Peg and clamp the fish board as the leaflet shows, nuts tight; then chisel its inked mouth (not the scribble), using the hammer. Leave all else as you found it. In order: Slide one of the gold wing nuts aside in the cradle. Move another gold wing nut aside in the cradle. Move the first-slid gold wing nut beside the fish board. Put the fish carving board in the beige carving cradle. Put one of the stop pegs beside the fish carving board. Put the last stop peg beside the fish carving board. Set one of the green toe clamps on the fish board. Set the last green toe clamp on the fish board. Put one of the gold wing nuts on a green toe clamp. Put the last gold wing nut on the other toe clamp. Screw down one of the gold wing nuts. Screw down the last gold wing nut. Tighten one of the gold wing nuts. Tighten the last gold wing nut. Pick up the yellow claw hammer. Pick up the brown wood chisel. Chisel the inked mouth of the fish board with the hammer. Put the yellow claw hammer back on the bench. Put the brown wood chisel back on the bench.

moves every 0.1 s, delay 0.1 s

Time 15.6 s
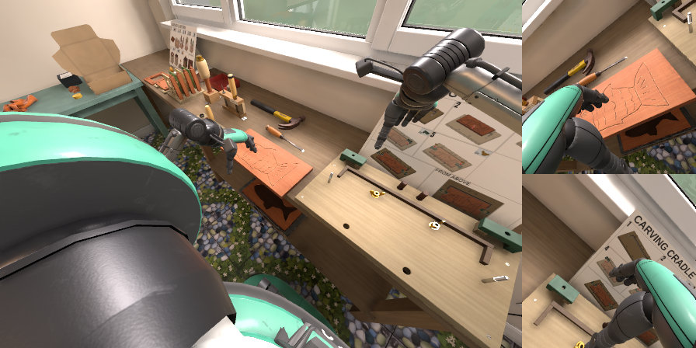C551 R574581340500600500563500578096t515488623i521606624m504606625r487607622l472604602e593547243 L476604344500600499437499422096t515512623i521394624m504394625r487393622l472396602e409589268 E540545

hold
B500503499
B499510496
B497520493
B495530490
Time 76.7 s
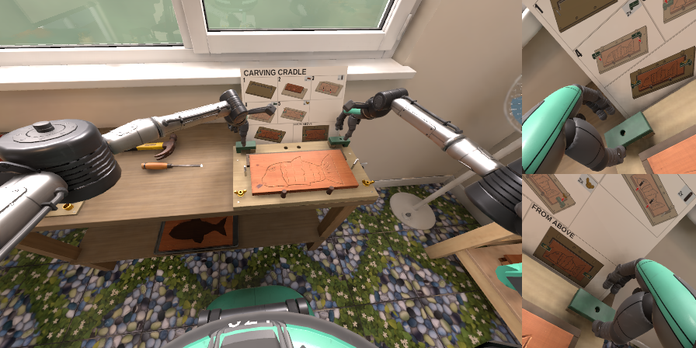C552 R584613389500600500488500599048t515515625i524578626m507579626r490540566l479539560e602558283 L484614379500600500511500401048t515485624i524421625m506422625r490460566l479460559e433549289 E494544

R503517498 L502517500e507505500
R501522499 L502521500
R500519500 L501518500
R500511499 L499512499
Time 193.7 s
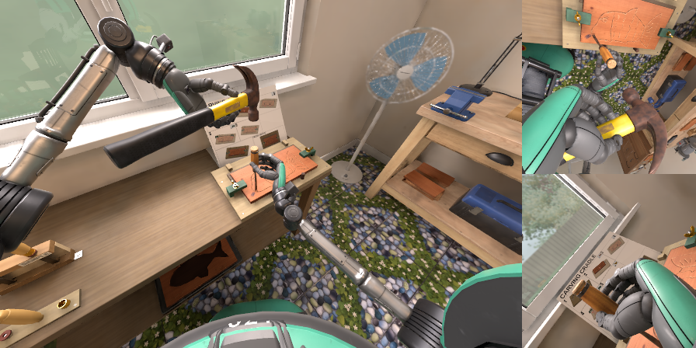C548 R497603354418497557557492582021t515528624i522565625m504564625r488562621l473561609e578604245 L485550345599501490500400498021t517469623i521433626m503434626r487435621l472437609e405558278 E494544

L499583500
L500462499e499484507
L501395499t505476491i499515495l500504499
Rt500527490 L502427496
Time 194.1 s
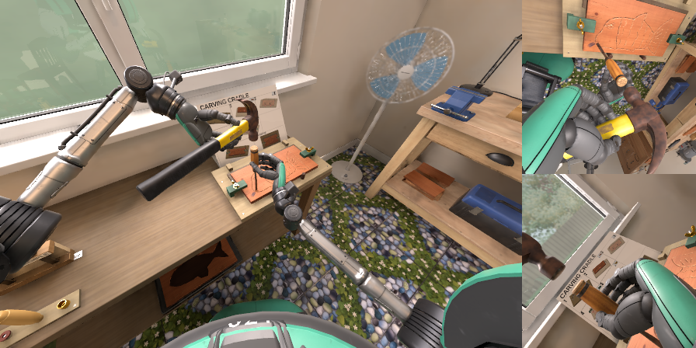C548 R497604354418498557557492582021t515528624i522565625m504564625r488562621l473561609e579605244 L485559345599500490499400497021t516469623i522433626m503434626r487435622l473436609e405566273 E494544

L501482497
Lt500477491i499518494
hold
hold
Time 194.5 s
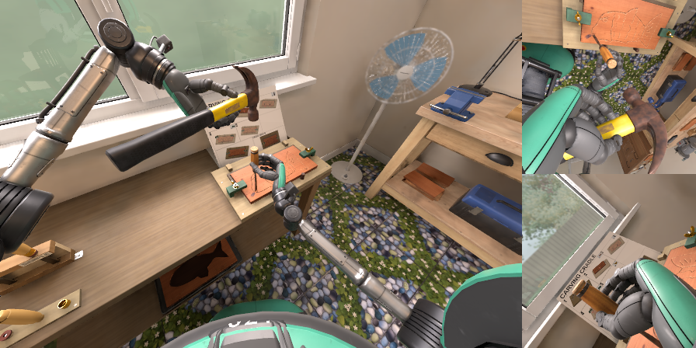C548 R497604354418497557557492582021t515528624i522565625m504564625r488562621l473561609e578604245 L485549345599501490501400498021t517469623i522433626m503434626r487435622l473436609e405558278 E494544

R501498499500501500500
R501494499500502500500 Lt499477491i499519494
R499494499501506500500
R497496498501511501500
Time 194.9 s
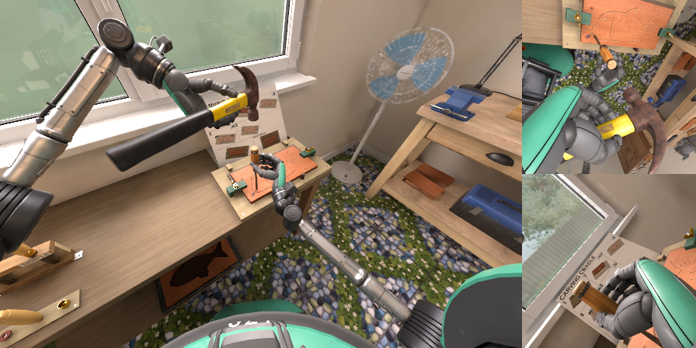C548 R497603354418498558558492581021t514528624i522565625m504564625r487563622l473561609e578605244 L484549345599501490501400498021t517469623i522433626m503434626r487435622l473436609e405558278 E494544

R496499497501515501500
R496499497501517500500e474506496 Lt498477491l501500500
R497499497501515500500t502527490m500491497e481503503
R498498498501512500500e488501507
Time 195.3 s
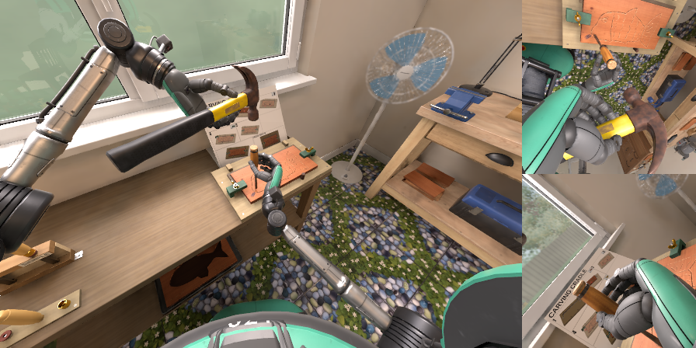C548 R497602354433496574574492566021t514528624i522565625m504564625r487563622l473561609e569607242 L485549345599501490501400498021t516469623i522433626m503434626r487435622l473435609e406558278 E494544

R499499499
hold
hold
hold
R498499497t503526491
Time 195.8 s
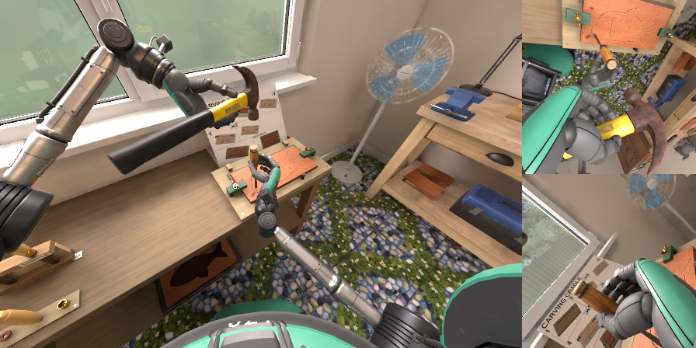C548 R496602354439496579579491560021t514528624i522565625m504564625r487563622l473561609e566607243 L485549345599501490501400498021t516469623i522433626m503434626r487434622l473435609e405558278 E494544

R498500496
R498501496 Lt497477491
R499503498
R500504499
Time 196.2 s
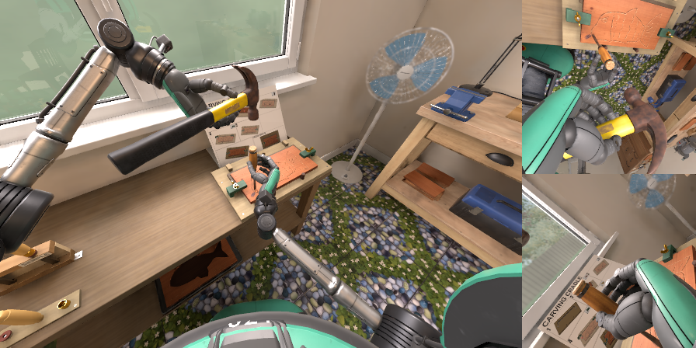C548 R496603353439496579579491560022t515528624i522565625m504564625r487563622l473561609e565607243 L485549345599501490501400498021t515469623i522433626m503434626r487434622l473435609e405558278 E494544

R501503499
hold
R500501499500501500500
Lm501510496r501504499l499500500
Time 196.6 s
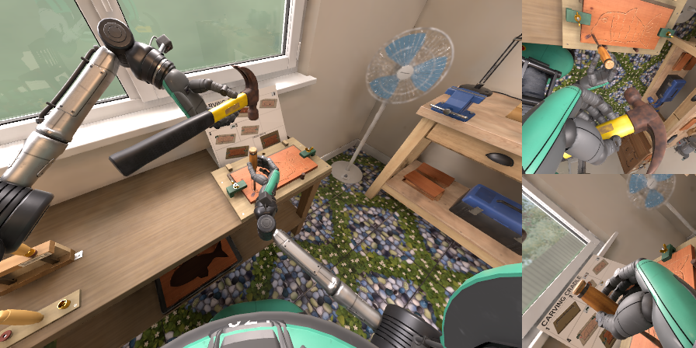C548 R496604353439496579579491560021t515528624i522565625m504564625r487563622l473561609e565607243 L485549345599501490501400498021t515469623i522433626m503433626r487434622l473434609e405558278 E494544

hold
R500500500
R500496500
R500492500
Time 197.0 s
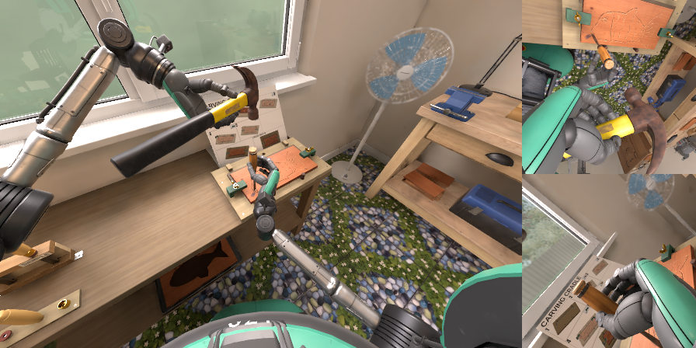C548 R496604353440496580580491560022t515528624i522565625m504564625r487562622l473561609e565608243 L485549345599501490501400498021t515469623i522433626m504433626r488434622l472434609e405558278 E494544

R501492499 Ll501502500
hold
R500499499
hold
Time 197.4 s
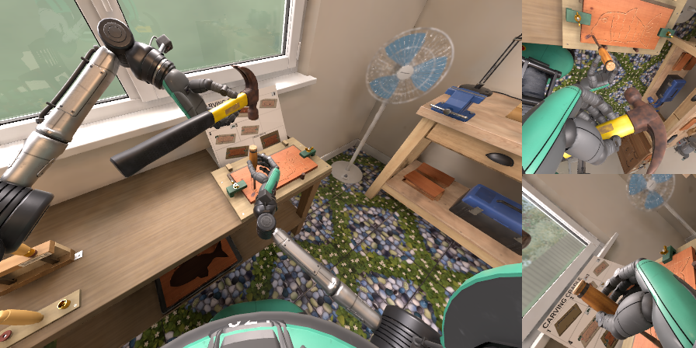C548 R496602353440496580580491560021t515528624i522565625m504564625r487562621l473561609e565608242 L485549345599501490501400498021t515469623i522433626m504433626r488434622l473434609e405558278 E494544

hold
R502501501
R503502501
R502503501
R501503500
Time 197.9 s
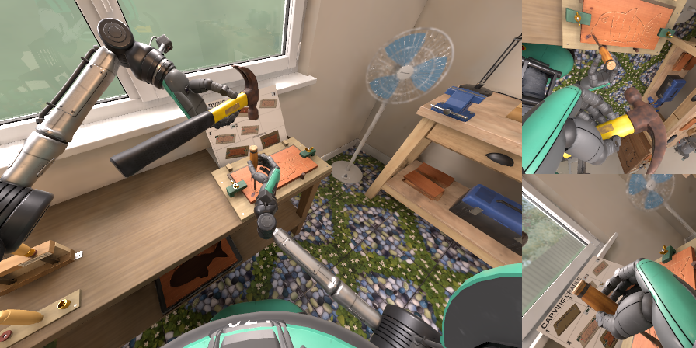C548 R496602353440496580580491560021t515528624i522565625m504564625r487562621l473561609e565607243 L485549345599501490501400498021t515469623i522433626m504433626r488434622l473434609e405558278 E494544

R500503500
R500503499
R500502499
hold
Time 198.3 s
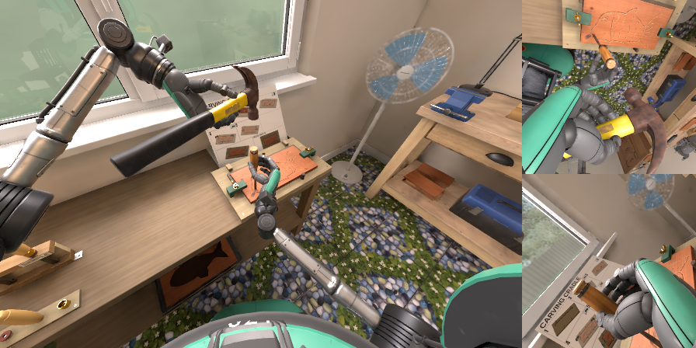C548 R496604353440496580580491560021t515528624i522565625m504564625r487562621l473561609e565607243 L485549345599501490501400498021t515469623i522433626m504433626r488434622l473434609e405558278 E494544

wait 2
L499499499
L498499498
L498499498
L499510499
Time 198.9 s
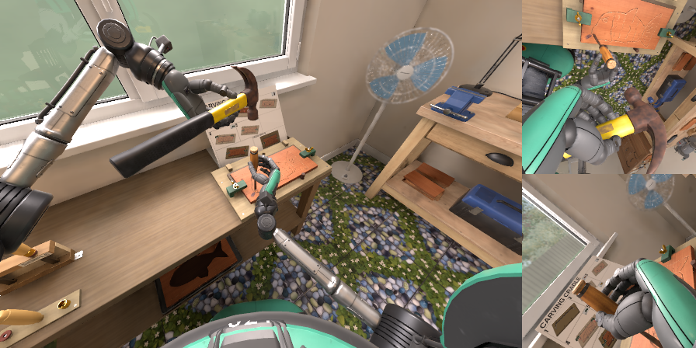C548 R496604353440495580580491560021t516528624i522565625m504564625r487562621l473561609e565607243 L484550345599501490501400498021t515469623i522433626m504433626r488434622l473434609e405558277 E494544

L500570501
L500613501
L500530499e498511493
L500412499e499464519
